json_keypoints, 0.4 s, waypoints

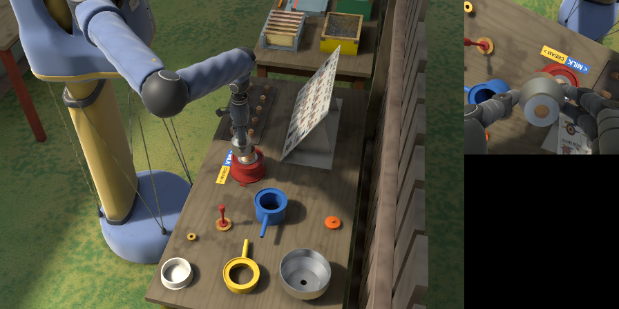R 556 -325 227, 0 0 -100, -17 98 0, 65, tips 0 -46 176, 15 41 178, -15 43 178. Base. Camera 698 -1681 1507, -9 70 -71, 100 9 -4
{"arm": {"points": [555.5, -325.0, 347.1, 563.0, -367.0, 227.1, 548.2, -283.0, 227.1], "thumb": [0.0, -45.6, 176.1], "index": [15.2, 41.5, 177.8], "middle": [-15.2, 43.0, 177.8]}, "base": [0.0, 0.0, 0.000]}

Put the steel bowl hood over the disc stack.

{"arm": {"points": [574.0, -263.0, 316.0, 579.9, -297.5, 195.9, 567.6, -228.0, 196.1], "thumb": [0.0, -25.0, 172.1], "index": [15.2, 25.6, 174.8], "middle": [-15.2, 26.2, 174.8]}}
